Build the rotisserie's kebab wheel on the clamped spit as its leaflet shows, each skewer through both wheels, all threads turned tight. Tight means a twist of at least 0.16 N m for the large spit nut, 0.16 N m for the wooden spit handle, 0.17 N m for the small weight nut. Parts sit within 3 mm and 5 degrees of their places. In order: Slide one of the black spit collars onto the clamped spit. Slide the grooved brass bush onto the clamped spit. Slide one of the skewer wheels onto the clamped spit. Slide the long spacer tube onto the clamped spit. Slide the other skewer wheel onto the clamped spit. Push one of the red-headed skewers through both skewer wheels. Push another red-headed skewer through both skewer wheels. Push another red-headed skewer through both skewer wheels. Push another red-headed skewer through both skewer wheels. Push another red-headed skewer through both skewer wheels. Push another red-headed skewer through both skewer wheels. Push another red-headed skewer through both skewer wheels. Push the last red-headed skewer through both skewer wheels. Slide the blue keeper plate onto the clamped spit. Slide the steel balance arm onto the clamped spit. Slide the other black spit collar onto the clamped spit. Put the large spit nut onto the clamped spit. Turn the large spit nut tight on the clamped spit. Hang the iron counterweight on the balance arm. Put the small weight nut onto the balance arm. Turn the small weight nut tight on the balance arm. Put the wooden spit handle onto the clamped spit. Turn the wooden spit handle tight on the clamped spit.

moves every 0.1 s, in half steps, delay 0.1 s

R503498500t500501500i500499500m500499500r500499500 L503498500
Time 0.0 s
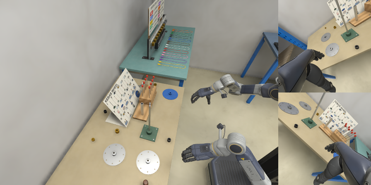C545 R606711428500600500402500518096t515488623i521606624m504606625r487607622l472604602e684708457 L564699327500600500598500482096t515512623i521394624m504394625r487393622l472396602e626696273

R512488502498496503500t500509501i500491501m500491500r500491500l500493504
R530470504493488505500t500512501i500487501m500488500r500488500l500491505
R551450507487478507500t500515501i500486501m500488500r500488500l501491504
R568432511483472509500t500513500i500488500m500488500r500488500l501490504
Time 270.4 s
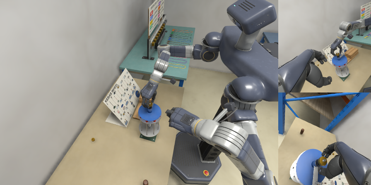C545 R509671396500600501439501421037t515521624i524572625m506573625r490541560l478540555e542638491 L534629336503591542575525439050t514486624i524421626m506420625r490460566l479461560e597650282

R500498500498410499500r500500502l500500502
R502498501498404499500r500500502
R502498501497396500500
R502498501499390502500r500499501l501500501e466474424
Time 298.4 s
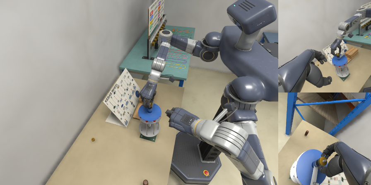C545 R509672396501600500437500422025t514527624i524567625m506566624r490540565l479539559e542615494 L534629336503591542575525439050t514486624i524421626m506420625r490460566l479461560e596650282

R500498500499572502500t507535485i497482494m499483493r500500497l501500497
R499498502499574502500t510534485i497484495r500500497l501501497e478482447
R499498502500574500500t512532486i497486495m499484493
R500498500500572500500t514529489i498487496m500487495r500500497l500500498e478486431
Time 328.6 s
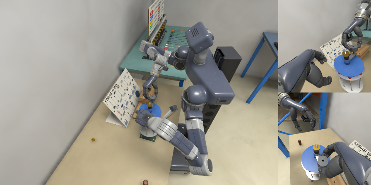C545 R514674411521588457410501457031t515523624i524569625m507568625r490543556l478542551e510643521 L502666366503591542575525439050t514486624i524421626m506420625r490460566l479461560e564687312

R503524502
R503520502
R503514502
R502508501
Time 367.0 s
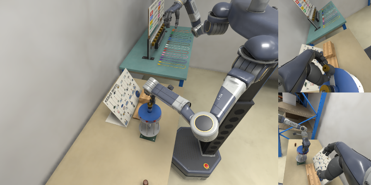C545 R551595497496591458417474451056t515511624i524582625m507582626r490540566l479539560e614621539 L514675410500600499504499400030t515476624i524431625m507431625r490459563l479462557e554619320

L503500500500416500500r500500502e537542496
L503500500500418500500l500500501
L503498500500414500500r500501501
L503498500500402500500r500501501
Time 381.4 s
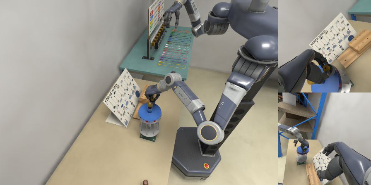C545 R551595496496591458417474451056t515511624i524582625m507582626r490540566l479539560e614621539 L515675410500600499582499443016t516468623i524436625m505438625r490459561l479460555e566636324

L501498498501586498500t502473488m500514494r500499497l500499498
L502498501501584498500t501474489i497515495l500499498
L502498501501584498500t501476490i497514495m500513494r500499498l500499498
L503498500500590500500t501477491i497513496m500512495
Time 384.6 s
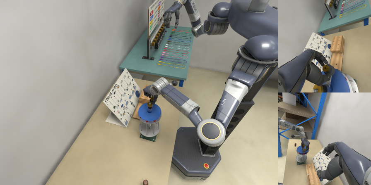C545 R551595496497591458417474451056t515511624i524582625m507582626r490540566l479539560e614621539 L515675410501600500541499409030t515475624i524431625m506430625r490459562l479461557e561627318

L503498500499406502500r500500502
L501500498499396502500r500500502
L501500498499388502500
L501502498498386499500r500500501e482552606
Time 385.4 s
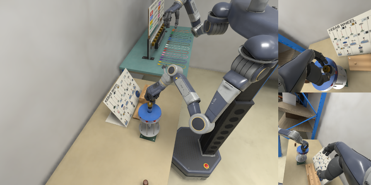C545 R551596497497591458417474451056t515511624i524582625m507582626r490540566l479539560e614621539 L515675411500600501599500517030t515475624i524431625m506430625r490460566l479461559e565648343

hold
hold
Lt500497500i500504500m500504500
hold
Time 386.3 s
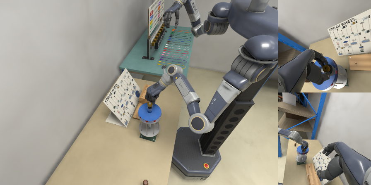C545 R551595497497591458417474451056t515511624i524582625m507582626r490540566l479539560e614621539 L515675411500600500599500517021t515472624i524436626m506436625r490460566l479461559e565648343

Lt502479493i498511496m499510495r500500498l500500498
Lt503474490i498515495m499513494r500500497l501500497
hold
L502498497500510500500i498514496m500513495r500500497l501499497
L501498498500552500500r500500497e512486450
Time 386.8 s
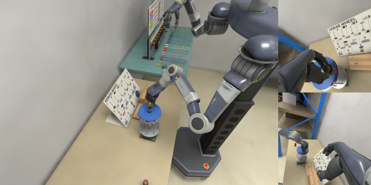C545 R551595497496591458417474451056t515511624i524582625m507582626r490540566l479539560e614621539 L515675411500600500599500517016t515468623i524437625m506437625r490460563l479461557e565648343

L501500498500592500500t502477492m500512495l500500498
L502500497501610498500t502479492i498512496m500511495r500500497l500500498e512446405
L504500498501610498500t501479493l500500498
L504500498502600501500r499499497l500499498
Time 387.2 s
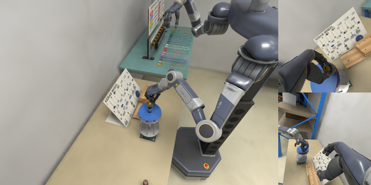C545 R551595496496591458417474451056t515511624i524582625m507582626r490540566l479539560e614621539 L515675411501600500591499459016t516469624i524438625m506438625r491460560l479460554e567641328

L504500498501592498500t501478492i497512496
L503500500501588498500
L501500498503586500500t501480493i498511496m499510496r500499499l500499499
L501500498500588500500
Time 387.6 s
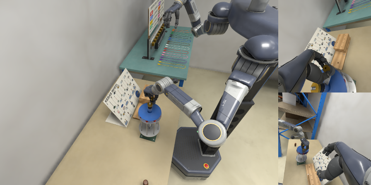C545 R551596497496591458417474451056t515511624i524582625m507582626r490540566l479539560e614621539 L515675410501600499542499409016t516469624i524437625m506438625r490459557l479459552e561625318

L501500498500596500500t500481493r500499499
L501500498501604498500r500499499
L503500500501608498500t500480493i497512496
L503500500502612501500t501478492i497513496m500511495e430470585
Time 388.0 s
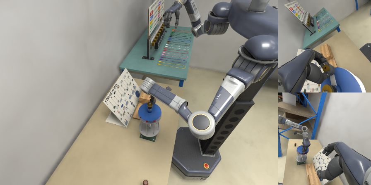C545 R551595497496591458417474451056t515511624i524582625m507582626r490540566l479539560e614621539 L514675410501600499462500408016t516468623i524437625m505438625r490458556l478458551e547620330

L503500500502614501500m500512495
L503500500500614500500i498514495e443462603
L503500500500612500500
L504500498500610500500
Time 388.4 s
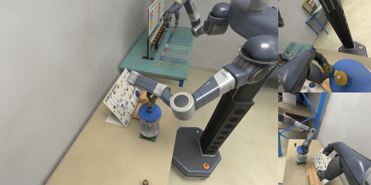C545 R551595497497591458417474451056t515511624i524582625m507582626r490540566l479539560e614621539 L514675411500600500409500459016t516468623i524437625m505438625r490457556l478458551e537614346

L504500498499574502500t500479492i498512496m501510495e480478566
L502500497499530502500
Lt499480493m500509496
hold
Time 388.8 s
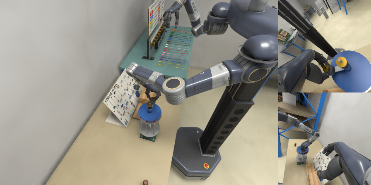C545 R551596497497591458417474451056t515511624i524582625m507582626r490540566l479539560e614621539 L514675411500600499401500512016t516469624i524438625m506438625r490457556l478458551e532609359

Lt500485495i498508497m500507497
Lt500487496i498507498
L501498498500498500500t500492498i499505499m500504499
L502498497500496500500t500498500i500501500m499501500
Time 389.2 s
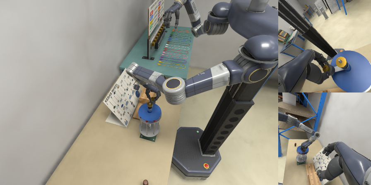C545 R551595497496591458417474451056t515511624i524582625m507582626r490540566l479539560e614621539 L514675411500600499401500512017t515469624i524438625m506438625r490457556l478458551e532609359

L502498497500478500500t500501500i500499500m499499500
L502500497502440501500t500502500i500498500m500498500
L502500497502406501500t500503500i500497500m500497500e524526422
L504500495500392500500t501504500i500495500m500495500r500501501l500501501
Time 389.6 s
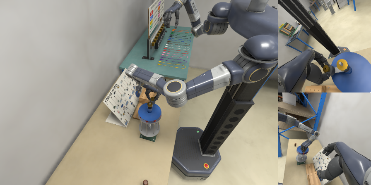C545 R551596497497591458417474451056t515511624i524582625m507582626r490540566l479539560e614621539 L514675411500600499400500490021t514472624i524436625m506436625r490457556l478458551e534612354

L504500495500388500500r500503503e550534402
L502498497502386501500m501497500r500502506l501502505
L504498498502388501500l501501504e568530411
L503498500502390501500r500500503l501502504
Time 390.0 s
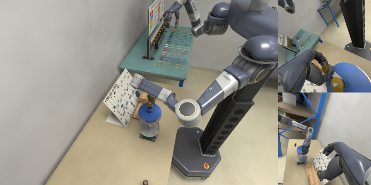C545 R551595496496591458417474451056t515511624i524582625m507582626r490540566l479539560e614621539 L514675410500600499441499419030t515476624i524431626m506431626r490460559l478460553e544619333

L503498500502396501500r500500502l501501503e560514438
L503498500503406500500r500500502
L503500500503416500500r500500502l500500502
L506500499500420500500r500500502
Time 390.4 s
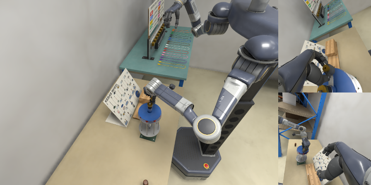C545 R551595497496591458417474451056t515511624i524582625m507582626r490540566l479539560e614621539 L514675410501600499515499401030t515476624i524431626m507431626r490460563l479462558e557622319

L506500499500418500500r500500502
L503500500500416500500l500499501
L502500501499408502500
L500498500499396502500
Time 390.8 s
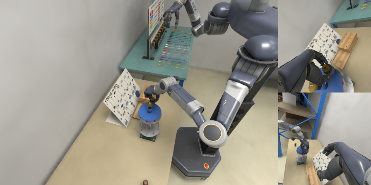C545 R551595496497591458417474451056t515511624i524582625m507582626r490540566l479539560e614621539 L515675410501600500570500429030t515476624i524431626m507431626r490460566l479461559e564630319

L501498498500388500500e495568593
L501500498498386499500
L502502497497418500500
L505502497497466500500
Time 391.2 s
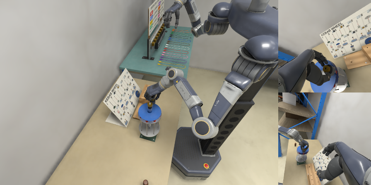C545 R551595497496591458417474451056t515511624i524582625m507582626r490540566l479539560e614621539 L514675411500600502600500502030t515476624i524431626m507431626r490460566l479461559e564645337

hold
hold
hold
hold
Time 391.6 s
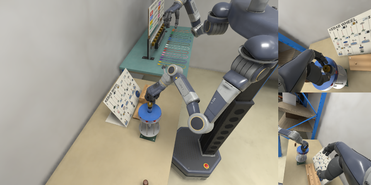C545 R551595497497591458417474451056t515511624i524582625m507582626r490540566l479539560e614621539 L515675411500600501599500517030t515476624i524431626m507431626r490460566l479461559e563646342

Lt500496501i500506500m500506500
hold
Lt500495500i500506500m500506500
Lt500496499i499502499m500502499
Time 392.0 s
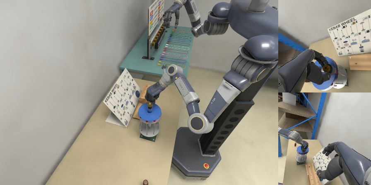C545 R551596497496591458417474451056t515511624i524582625m507582626r490540566l479539560e614621539 L515675411500600501599500517024t515473625i524435626m507435626r490460566l479461559e563646342

Lt501489497i499506498m499505498r500500499l500500499
Lt502479493i498511496m499510495r500500497l500500497
Lt503469487i498516494m499515493
Lt503469486i497517494m500515493r500500497l501499497
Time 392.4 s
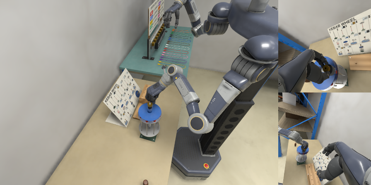C545 R551595497496591458417474451056t515511624i524582625m507582626r490540566l479539560e614621539 L515675411500600501599500517017t516469624i524437625m506438625r490460564l478461558e563646342

L501498498500514500500i497518494r500500497l501499498e497492485
L501498498500556500500t502471488i497517494l501499498
L501498498500596500500t502472488m499514494r500500497l500500498e517460411
L504500498500612500500t502475490i498514495m499512495l500500498
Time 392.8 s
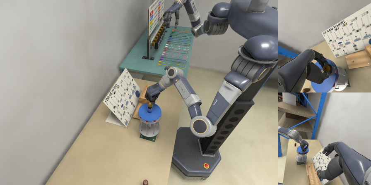C545 R551596497497591458417474451056t515511624i524582625m507582626r490540566l479539560e614621539 L515675411500600500599500488016t515468624i524438625m507438625r490460561l479460555e564644337

L504500498501610498500t503478492i498511496m499511496r500499497l500500498e493422415
L504500498501598498500t503482494i498510497m499509497l500499498
L501500498501586498500t503484495i497509497m499508497
L501500498501582498500t502486496r499499499l500499499
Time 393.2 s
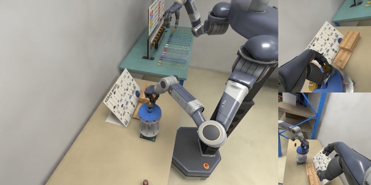C545 R551595496496591458417474451056t515511624i524582625m507582626r490540566l479539560e614621539 L515675410501600499562499421016t515468624i525437625m506437625r490459558l479459552e563629319

L501498498503582500500i498509497l500499499
L501498498503582500500t501483495i499510497r500499499
L501500498500588500500t501481493i499511496m500509496r500499499
L501500498500596500500
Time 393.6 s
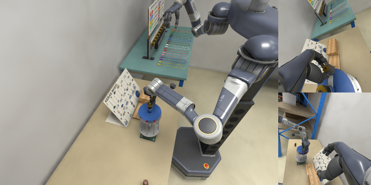C545 R551595497496591458417474451056t515511624i524582625m507582626r490540566l479539560e614621539 L515675410500600499504499400017t515469624i524437625m506438625r490458557l478458551e556619319

L503500500500604500500r500499499
L503500500500610500500t502480493i497512496m500510496e433476584
L503500500500612500500t502477492i497513496m500511495
L501500498500612500500t502476491i497514496m500512495e442466602
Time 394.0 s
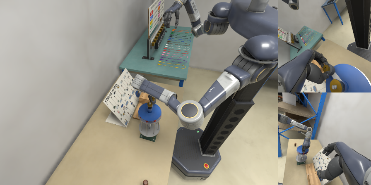C545 R551595497496591458417474451056t515511624i524582625m507582626r490540566l479539560e614621539 L514675410500600499431499427016t515469624i524437625m506438625r490457556l478458551e543617333

L503500500500614500500i498514495
L502500497500614500500m499511495e463468604
L502498497500588500500t500478492m499510496
L501498496500542500500t498479492i498513495m500509496
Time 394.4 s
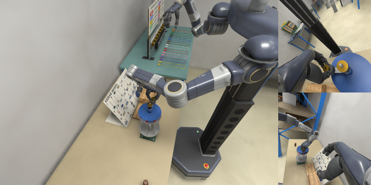C545 R551596497496591458417474451056t515511624i524582625m507582626r490540566l479539560e614621539 L515675411500600500400500502016t518469624i524436625m506439625r490457556l478458551e533610355

L501500496
Lt498480493m500506497
hold
Lt499490497i498507498m500503498
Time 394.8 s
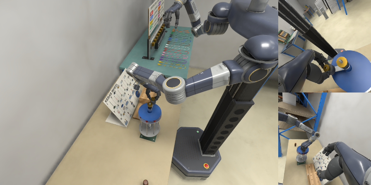C545 R551595497496591458417474451056t515511624i524582625m507582626r490540566l479539560e614621539 L515675411500600500401500512016t517468624i525436625m506440624r490457556l478458551e532609359

Lt501500500i500500501m501500500
Lt501502500i500499500m501499500
Lt500503500i500498500m500498500
Lt500504500i500497499m500497500
Lt499505500i500495500m500493500r500501502l500501501
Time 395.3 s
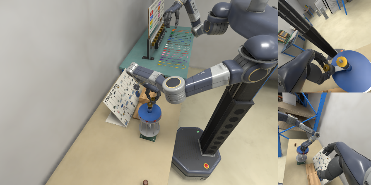C545 R551596497496591458417474451056t515511624i524582625m507582626r490540566l479539560e614621539 L515675411500600500401500512022t517471624i525433626m506437625r490457556l478458551e532609359

Lt499505500i500497500m500493500r500503503l501502505
Lt498503500i499499500m500495500r500502506l500501503
L503500500500476500500r500501504l500502505
L503500500499434502500l500501504e513516452
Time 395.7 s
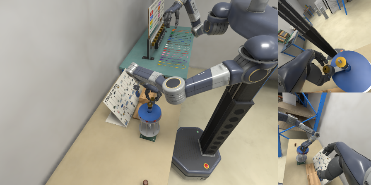C545 R551595497497591458417474451056t515511624i524582625m507582626r490540566l479539560e614621539 L514675411500600500400500510032t516476624i524430625m506430625r490460560l478459555e532609359

L504500495500406500500r500500502
L502498494502398501500r500500502e535526408
L504498495502396501500r500500502l501500501
L502498497502396501500r500500502l501500501e552528409
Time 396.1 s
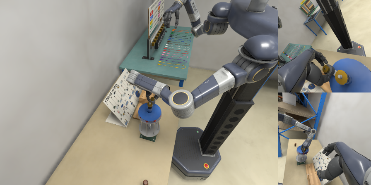C545 R551595496496591458417474451056t515511624i524582625m507582626r490540566l479539560e614621539 L514675410500600499417499444032t515477624i524430625m506429625r490460563l478461558e537613344

L503498500502396501500r500500502
L503498500501396498500r500500502e561520423
L503498500503400500500
L504500498502406501500e553518453
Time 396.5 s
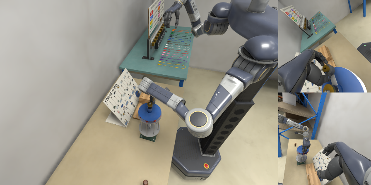C545 R551595497496591458417474451056t515511624i524582625m507582626r490540566l479539560e614621539 L514675410501600499482499402032t515477624i524430625m506429625r490460565l479461559e549619325

L506500499500410500500e559550478
L504500498500412500500e557564496
L501498498500412500500
L503500500500410500500
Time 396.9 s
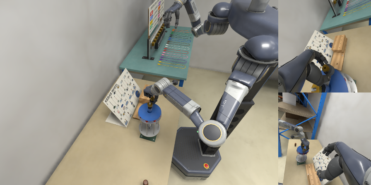C545 R551595496497591458417474451056t515511624i524582625m507582626r490540566l479539560e614621539 L515675410501600500548500412032t515477624i524430625m506429625r490460566l479461559e562628319

L502500501500404500500
L501500498497400500500
L501500498497398500500
L501500498497396500500
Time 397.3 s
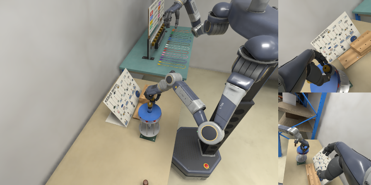C545 R551595497497591458417474451056t515511624i524582625m507582626r490540566l479539560e614621539 L515675411500600501597500476032t515477624i524430625m506429625r490460566l479461559e568645333

L502502497497396500500e470528599
L505502497497426500500
L505502497497468500500
hold
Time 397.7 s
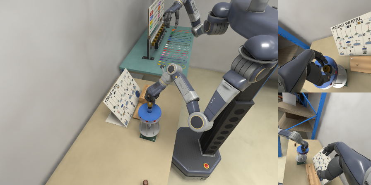C545 R551596497497591458417474451056t515511624i524582625m507582626r490540566l479539560e614621539 L515675411499600501596501529032t515477624i524430625m506429625r490460566l479461559e565649347

hold
hold
hold
Lt500496501i500506500m500505501
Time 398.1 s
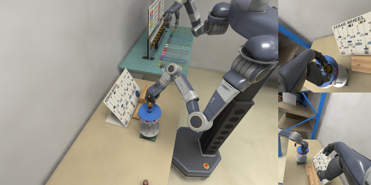C545 R551595496496591458417474451056t515511624i524582625m507582626r490540566l479539560e614621539 L515675410499600500596500529032t515477624i524430625m506429625r490460566l479461559e564649347

Lt500494500
Lt501489498i499506499m500505499r500500499l500500499
Lt500497500i500504500m500504500r499500500l500500501
Lt500501501i500501500m500505500
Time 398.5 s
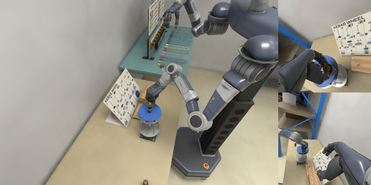C545 R551596497497591458417474451056t515511624i524582625m507582626r490540566l479539560e614621539 L515675411500600500596500529020t516470624i524435625m506435625r490460565l479461559e564649347

Lt499503501i500499500r500500501l500500501
Lt501489497i499506498m500504498r500500499l500500499
Lt502475491i498513496m499510494r500500497l500500497
L503500500501510498500l501500497
L501498498501536498500t502476491i498514496m500511495r500500497
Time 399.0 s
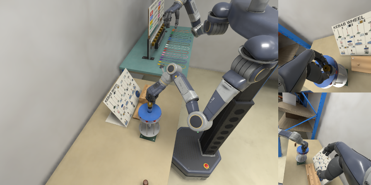C545 R551596497497591458417474451056t515511624i524582625m507582626r490540566l479539560e614621539 L515675411500600500596500529017t515469624i524436625m506438625r490460565l478461559e564649347

L502498497500560500500i498514495r500500497l501499498e518488443
L502498497502570501500t501473489i498516495m500512495l501500498
L503498500502572501500t500469486i497518493m500513494r500500497l500500498
L503498502500572500500t501466484i497521492m499513494r500499497l500500498e505466440
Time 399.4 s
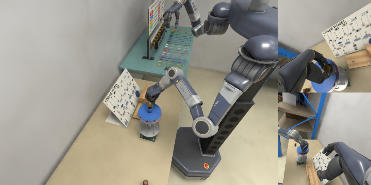C545 R551595496496591458417474451056t515511624i524582625m507582626r490540566l479539560e614621539 L515675410500600500600500491015t517468624i524436625m506440624r490460561l479460556e568647336

L503498505500572500500m500511494l500500498
L503498505500572500500t499468485r500499498l500499498
L503498505503562500500t497471486i497521492m501508495r500499498l500499498
L505496507503536500500t495472488i497520493m501507497e485468478
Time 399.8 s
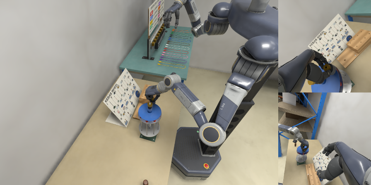C545 R551595496497591458417474451056t515511624i524582625m507582626r490540566l479539560e614621539 L514675409500600499581499441013t520467623i524435626m505442623r490459558l478460553e568638324

L505496507t493474489i497519493m501505497r500499499l500499499
Lt492475489r500499499l500499499
L504498508500502500500t492476490i498518494m500503498
Lt491477491i498517494r499499499
